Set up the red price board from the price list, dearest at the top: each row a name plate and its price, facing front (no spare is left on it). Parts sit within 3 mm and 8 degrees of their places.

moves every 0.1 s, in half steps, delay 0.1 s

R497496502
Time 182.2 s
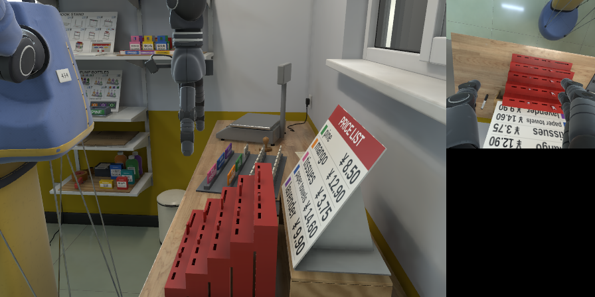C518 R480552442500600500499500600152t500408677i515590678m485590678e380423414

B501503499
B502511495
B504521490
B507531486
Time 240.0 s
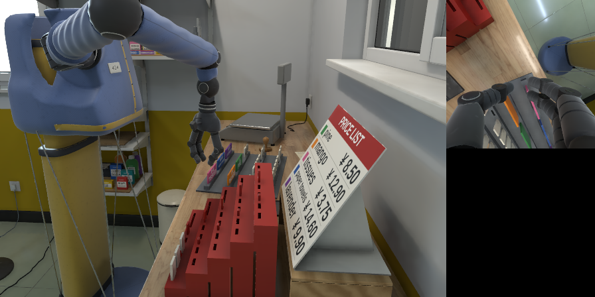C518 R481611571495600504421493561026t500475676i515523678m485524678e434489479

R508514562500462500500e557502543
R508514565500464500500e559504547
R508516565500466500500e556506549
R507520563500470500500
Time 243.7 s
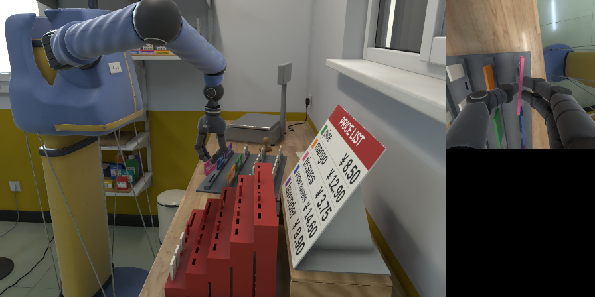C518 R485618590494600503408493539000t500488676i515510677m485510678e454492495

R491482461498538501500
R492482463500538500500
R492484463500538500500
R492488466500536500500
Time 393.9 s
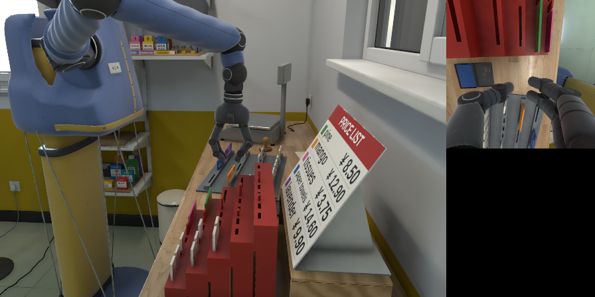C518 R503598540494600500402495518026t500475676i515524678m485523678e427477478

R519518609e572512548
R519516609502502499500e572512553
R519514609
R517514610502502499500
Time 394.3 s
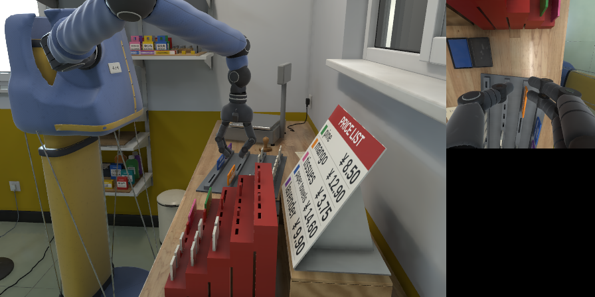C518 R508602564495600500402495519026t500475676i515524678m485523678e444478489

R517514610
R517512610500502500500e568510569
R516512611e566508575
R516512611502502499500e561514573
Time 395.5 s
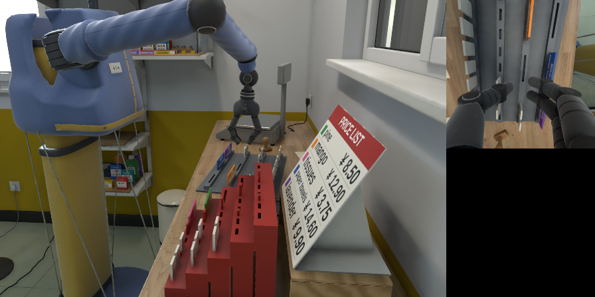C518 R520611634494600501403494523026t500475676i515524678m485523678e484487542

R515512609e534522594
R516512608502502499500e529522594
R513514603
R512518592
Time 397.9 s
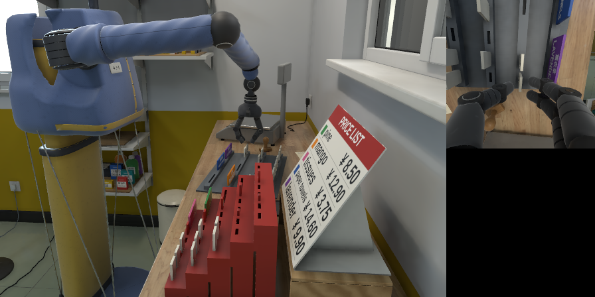C518 R527624676494600502403494524024t500476676i515523678m485522678e495499580

R497526502t500504500i500495500m500494500
R497518502t500504500i500495500m500494500
R498510501t500504500i500495500m500494500e501506506
Rt500504500i500495500m500494500e500500504
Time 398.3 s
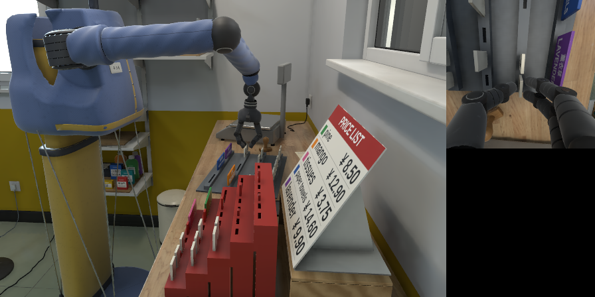C518 R526629676494600502403494524010t500482676i515516678m485514678e496503581

Rt500504500i500495500m500494500
Rt500504501i500495500m500495500
Rt500499500i500495500m500499499
Rt500505497i500496498m500494497
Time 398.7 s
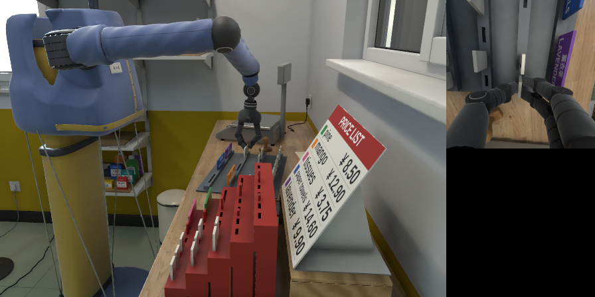C518 R526630676494600502403494524004t500485677i515511678m485510679e496502581

Rt500515493i500490495m500487494
R499496503t500525488i500484492m500481491
R499492503t500526487i500482491m500479490
R498484501i500481491
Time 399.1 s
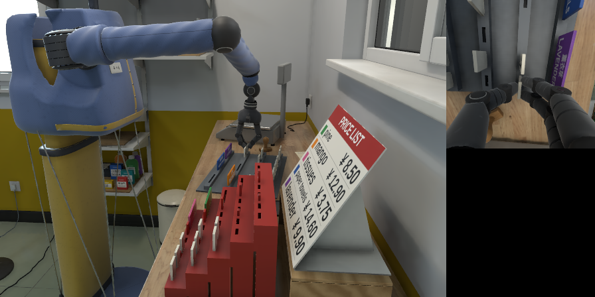C518 R526630676494600502403494524000t500486676i515510678m485509678e496502581

R498476501
R498466501
R497456499500502500500
R495442491500504500500t500522489i500483492m500481491
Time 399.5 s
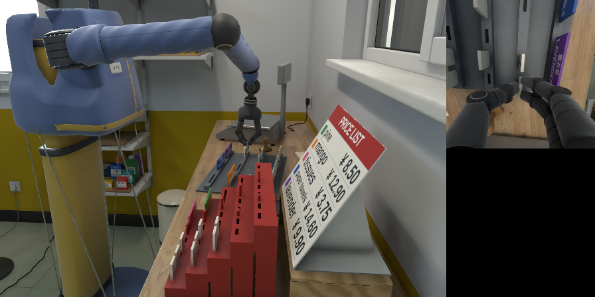C518 R527625676494600502403494524000t500487676i515509678m485508678e495500580

R495430480498508501500t500516492i500487494m500486494
R494426453498516501500t500518491i500486493m500485493e484436456
R489432430500522500500t500520490i500484492m500483492e476422438
R487448410500530500500t500523488i500482491m500481491e473448414
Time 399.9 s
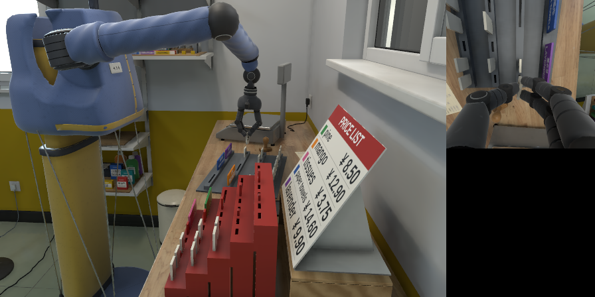C518 R526611671494600502405494531000t500487676i515510678m485508678e493489574

R484468401499534503500t500524487i500481490m500480490e473480402
R486482400499536503500
R486488404498538501500
R485492410498538501500t500521489i500482492m500481491
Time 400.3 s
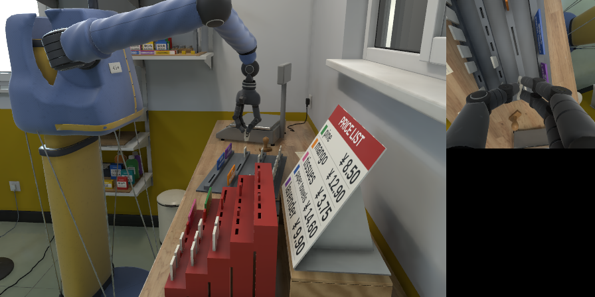C518 R523603650495600504415494553000t500488675i515510677m485508678e487482553

R485492414500536500500t500522489
R486492416500536500500t500523488i500481491m500480490e464504417
R486490416498536501500t500521489i500482491m500482491
R485490418499536503500t500516493i500486494m500486494
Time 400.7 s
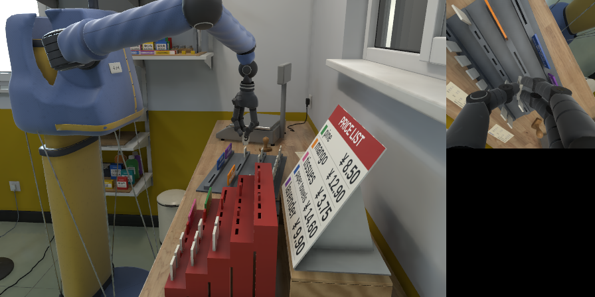C518 R520602630497600505433494574000t500488675i515510678m485508678e479483533

R484492421499538503500e457486435
R487492422498538501500e455468443
R486488425500536500500t500518491i500485493m500485493e452480438
R484488424500536500500t500517492e450496434
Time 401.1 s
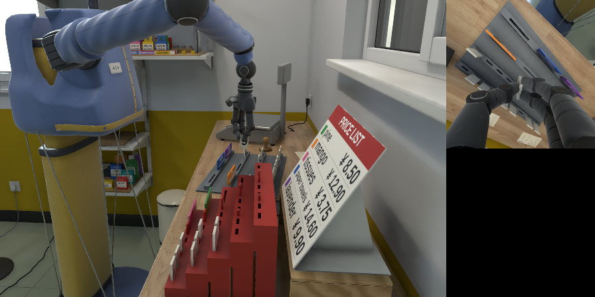C518 R517600612498600506457494590000t500487676i515510678m485508678e470479518

R485488423498536501500i500486493
R486488425498536501500t500516492
R487490426498536501500
R486490427498538501500
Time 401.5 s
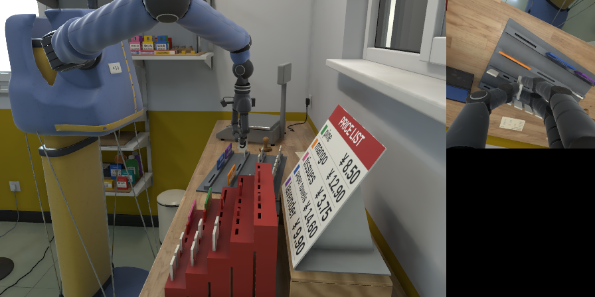C518 R514598595499600506483494598000t500487676i515510678m485508678e459479504

R486488427500538500500e448506447
R486486427500536500500t500518491i500485493e443500445
R486486427498536501500t500517492
R486488427498536501500i500486494m500486494
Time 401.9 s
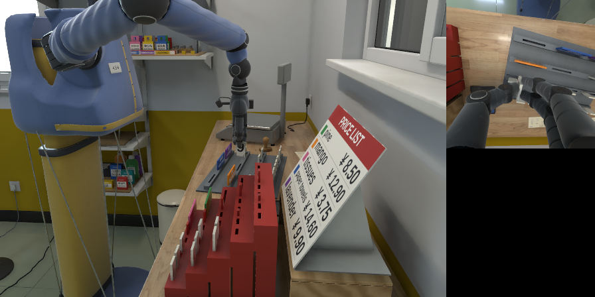C518 R512596578501600507511493599000t500487676i515510678m485508678e447480492

R487488426498536501500e444490459
R487486426498538501500e443472466
R486484427498538501500t500516492e442480464
R486486427500536500500e443500461
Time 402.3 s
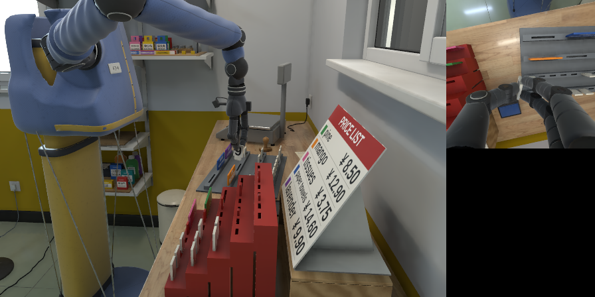C518 R509594561502600506538494592000t500487676i515510678m485508678e435477483

R486488425497536499500
R488486424497536499500
R486486425498536501500t500517492i500485493m500485493
R486488425500538500500t500516492m500486493e444512468
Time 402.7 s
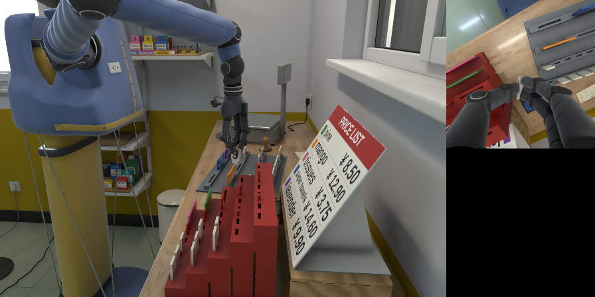C518 R506592544504600505562494578000t500487676i515510678m485508678e422478475

R488488424500538500500t500517492m500485493e446512471
R487488422498536501500t500516493m500486494e447510473
R486490420498536501500e447514473
R485490418497536499500e448516474
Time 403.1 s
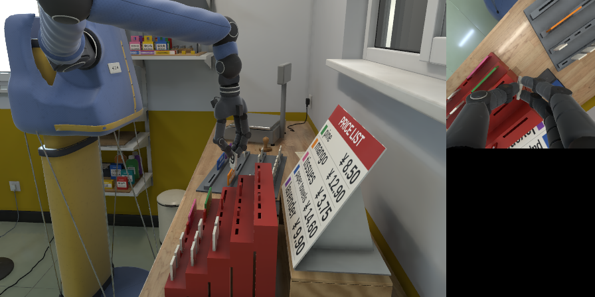C518 R504590526505600504581494558000t500487676i515510678m485508678e410480468

R486492416497538499500e449516476
R485494414498538501500t500518492m500485493e453516479
R486494411498536501500t500517492e454518480
R485498410498536501500e455518482
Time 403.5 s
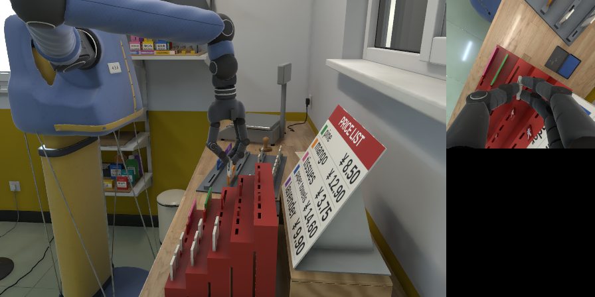C518 R501589507505600503594494533000t500487676i515510678m485508678e399483463

R484502405497536499500t500520490i500482492m500483492e455522482
R484504401497536499500t500522489i500481491m500481491e459518485
R481508400498536501500t500520490i500483492m500483492e464522486
R483516406498528501500t500522489i500481491m500481491e470524488
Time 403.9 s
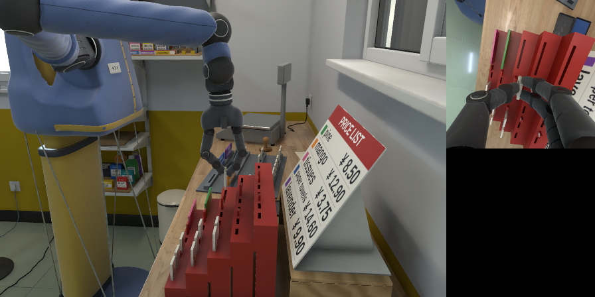C518 R497590486506600501600494506000t500488676i515510678m485508678e389487460

R486522416497520499500t500523487i500480490m500480490e476520491
R489528437497510499500e484520493
R491532457t500523488e493520495
R494528478e496512498
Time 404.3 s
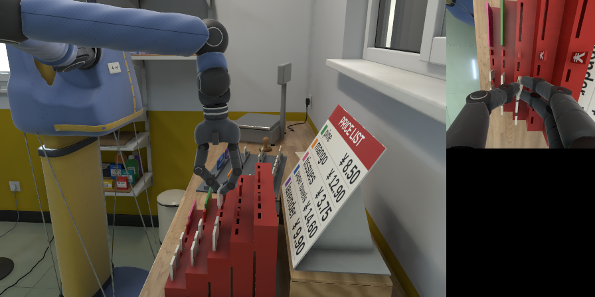C518 R494595467505600500599495490000t500488675i515510678m485508678e384491457

R498522492t500518491i500483492m500484492
R498512501t500515493i500485494m500486494
R498506504i500485493
hold
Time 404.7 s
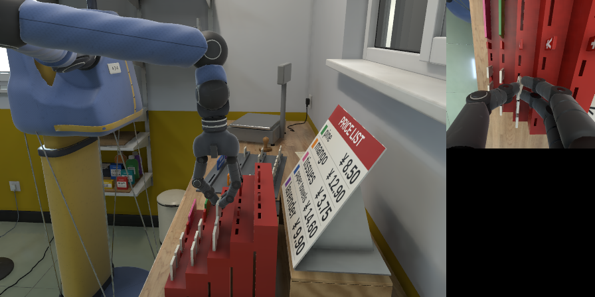C518 R494601464505600500599495490000t500488675i515510678m485508678e384492457

hold
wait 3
R499496505
hold
hold
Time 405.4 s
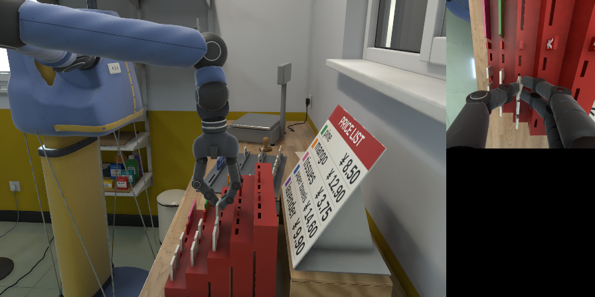C518 R494601464505600499599494490000t500487676i515510678m485508678e383493457

hold
R499498505502498499500
R498500508504496495500
R496502509504494495500
R497504506502496496500
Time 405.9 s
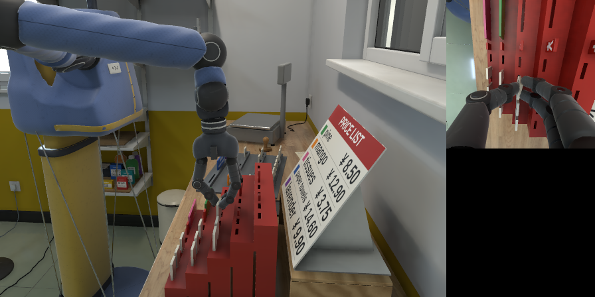C518 R494602465507600501599493492000t500487676i515510678m485508678e381494457

R499504505
R499506503
R499506503
R497510502t500518492i500483492m500485493
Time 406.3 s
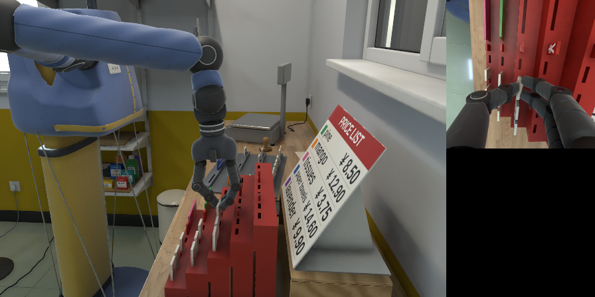C518 R494603465508600502599492493000t500488675i515510678m485508678e381495456

R498496501t500520490i500481491m500483491
Rm500482492
R498498501
hold
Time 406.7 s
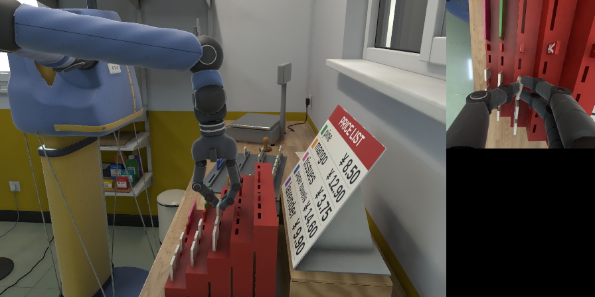C518 R494603465508600502599492493000t500488675i515510678m485508678e381495456

hold
hold
R498494504t500523488i500479489m500481490
R498490504t500518491i500483491m500484492
